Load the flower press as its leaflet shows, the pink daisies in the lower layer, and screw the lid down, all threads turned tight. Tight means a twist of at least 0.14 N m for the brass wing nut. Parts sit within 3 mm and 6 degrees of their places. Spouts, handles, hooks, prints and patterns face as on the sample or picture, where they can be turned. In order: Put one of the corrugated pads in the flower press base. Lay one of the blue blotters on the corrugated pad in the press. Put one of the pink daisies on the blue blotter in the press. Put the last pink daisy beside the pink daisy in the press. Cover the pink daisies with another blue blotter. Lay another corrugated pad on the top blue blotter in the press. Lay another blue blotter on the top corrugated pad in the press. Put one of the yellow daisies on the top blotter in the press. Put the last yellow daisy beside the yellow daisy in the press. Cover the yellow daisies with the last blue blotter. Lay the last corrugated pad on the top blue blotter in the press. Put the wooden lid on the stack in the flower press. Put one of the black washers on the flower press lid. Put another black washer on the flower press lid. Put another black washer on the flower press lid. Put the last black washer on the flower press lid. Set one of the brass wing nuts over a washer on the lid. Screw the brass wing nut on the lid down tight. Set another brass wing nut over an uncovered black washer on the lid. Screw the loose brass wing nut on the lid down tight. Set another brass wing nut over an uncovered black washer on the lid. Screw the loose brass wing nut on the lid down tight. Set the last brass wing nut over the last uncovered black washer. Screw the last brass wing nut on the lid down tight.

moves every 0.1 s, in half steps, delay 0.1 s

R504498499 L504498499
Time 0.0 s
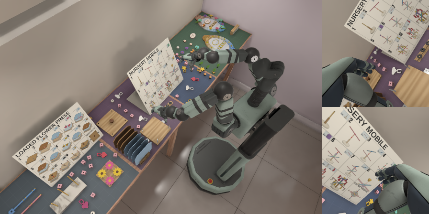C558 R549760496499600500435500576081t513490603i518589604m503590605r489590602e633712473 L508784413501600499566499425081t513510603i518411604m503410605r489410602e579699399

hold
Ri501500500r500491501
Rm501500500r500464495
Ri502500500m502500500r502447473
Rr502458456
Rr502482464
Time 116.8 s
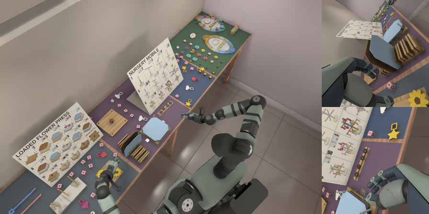C558 R549820436402518501514570570008t512529604i520550605m505549605r492534556e652758422 L444819342497598521470520407050t513492604i520429605m505429605r492466555e471768252

R542472544551488489500 L496596514471540502500
R541468542551490487500 L499574511478532502500
R541462540550490486500 L500548508485522500500
R542456538549490484500 L501522502494510500500
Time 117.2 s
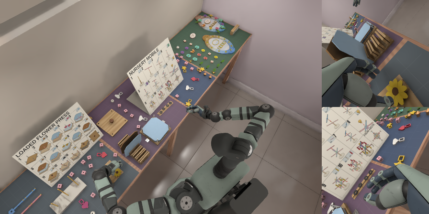C558 R558814446403526501511539591008t512529604i520550605m505549605r492534556e666768413 L443839344500600502444502417050t513492604i520429605m505429605r492466555e463761274

R542452536549492482500e537564450 L502506499
R539448533548494480500
R536446531546494478500
R536440529545494476500
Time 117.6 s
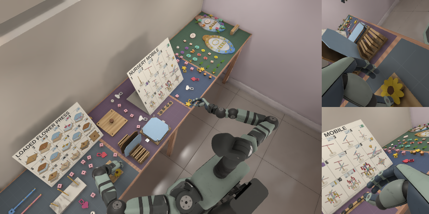C558 R566806453407536506509507599008t512529604i520550605m505549605r492534556e675782402 L443842344501600499441500420050t513492604i520429605m505429605r492466555e462761278

R536436525545496475500
R535432519544496473500
R533430513542496471500
R534426509541496469500
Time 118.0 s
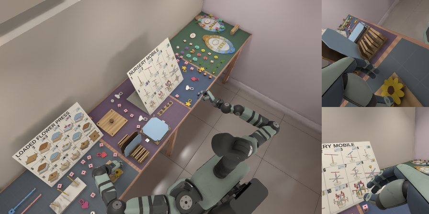C558 R574793460415550518503470595008t512529604i520550605m505549605r492534556e678787397 L443842344501600499441500419050t513492604i520429605m505429605r492466555e462761278

R534426501541496467500
R534422494538496466500
R532422487536496467500
R531422478538496464500
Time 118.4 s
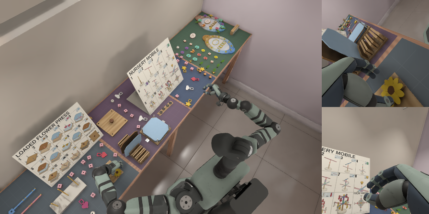C558 R582777461428561533490444582008t512529604i520550605m505549605r492534556e678786396 L443842344501600499441500419050t513492604i520429605m505429605r492466555e462761278

R531426470535496463500
R531428462533494461500
R531434458531494462500
R525452464523496471500
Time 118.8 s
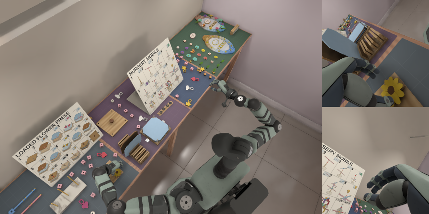C558 R589762456445568548470430565008t512529604i520550605m505549605r492534556e678781399 L443842344501600499441500419050t513492604i520429605m505429605r492466555e462761278

R516468477515496481500
R509484489507498490500
hold
R501498498
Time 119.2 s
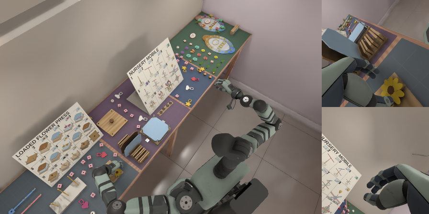C558 R593754451455570555456428555008t512529604i520550605m505549605r492534556e677777401 L443842344501600499441500419050t513492604i520429605m505429605r492466555e462761278

hold
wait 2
R501500498 L499498498
hold
L499500498
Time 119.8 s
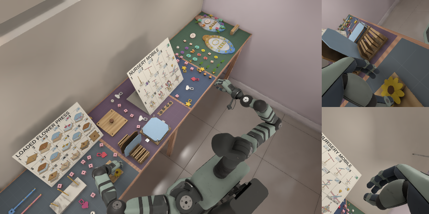C558 R593754451455570555456429555008t512529604i520550605m505549605r492534556e677777401 L443842344501600499441500419050t513492604i520429605m505429605r492466555e462761278

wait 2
L501498498
L501504498
L501516498
L501524498
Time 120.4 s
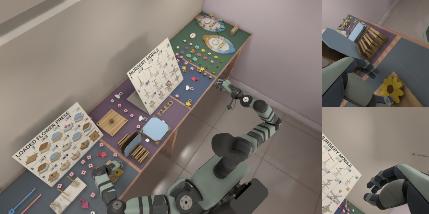C558 R593754451455570555456429555008t512529604i520550605m505549605r492534556e677777401 L443842344501600499441500419050t513492604i520429605m505429605r492466555e462761278

L501526498
L501522498
L501514498
L502508499
